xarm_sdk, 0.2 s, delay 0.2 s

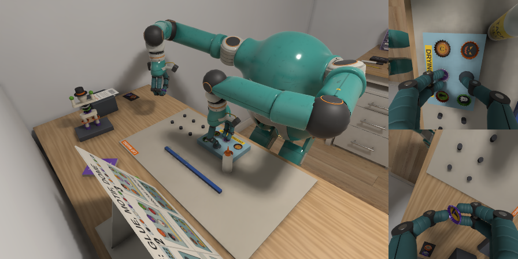R 423 -321 118, -1 0 -100, 85 53 -1, 12, tips 0 -16 129, 12 13 130, -12 14 130. L 408 9 45, -15 -1 -99, 99 0 -15, 32, tips 0 24 144, 12 -25 147, -12 -25 147. Base. Camera 880 442 557, -51 -63 -59, -75 66 -5
right.set_servo_cartesian([423.5, -320.7, 117.9, -179.4, -0.2, 121.8])
right.set_gripper_position(82)
right.move_thumb(0.0, -15.8, 129.0)
right.move_index(11.5, 13.3, 130.4)
right.move_middle(-11.5, 13.6, 130.2)
left.set_servo_cartesian([407.9, 9.2, 45.1, -171.5, 0.3, 90.2])
left.set_gripper_position(216)
left.move_thumb(0.0, 24.2, 144.4)
left.move_index(11.5, -24.9, 146.6)
left.move_middle(-11.5, -25.0, 146.7)
base.move(0.0, 0.0, 0.0)

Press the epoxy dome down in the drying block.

right.set_servo_cartesian([423.9, -320.8, 118.0, -179.4, -0.2, 121.8])
right.set_gripper_position(80)
right.move_thumb(0.0, -15.8, 128.9)
right.move_index(11.5, 12.6, 130.5)
right.move_middle(-11.5, 13.0, 130.4)
left.set_servo_cartesian([406.6, 9.2, 45.8, -170.8, 0.2, 90.1])
left.set_gripper_position(255)
left.move_thumb(0.0, 30.3, 147.2)
left.move_index(11.5, -25.0, 146.5)
left.move_middle(-11.5, -24.3, 146.6)
base.move(0.0, -0.1, 0.0)
